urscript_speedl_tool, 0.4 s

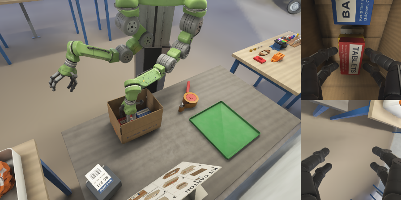R -471 710 719, -42 82 -39, -59 -57 -56, 86, tips 19 -51 147, 18 51 147, -18 51 146, -18 -51 147. L -86 823 590, -15 98 -9, 49 0 -87, 53, tips 18 35 146, 18 -34 146, -18 -34 146, -18 34 146. Base. Camera 910, 5 73 68, 100 -7 0

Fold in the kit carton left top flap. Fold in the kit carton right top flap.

speedl(in_tool([0.000, 0.000, 0.000, 0.00, 0.00, 0.00]), a=5) # right
rq_move(83) # right
set_thumb([0.000, 0.000, 0.000]) # right
set_index([0.000, 0.000, 0.000]) # right
set_middle([0.000, 0.000, 0.000]) # right
set_ring([0.000, 0.000, 0.000]) # right
speedl(in_tool([-0.012, 0.001, -0.072, 0.00, 0.00, 0.00]), a=5) # left
rq_move(147) # left
set_thumb([0.000, 0.000, 0.000]) # left
set_index([0.000, 0.000, 0.000]) # left
set_middle([0.000, 0.000, 0.000]) # left
set_ring([0.000, 0.000, 0.000]) # left
set_base([0.000, 0.000, 0.000])
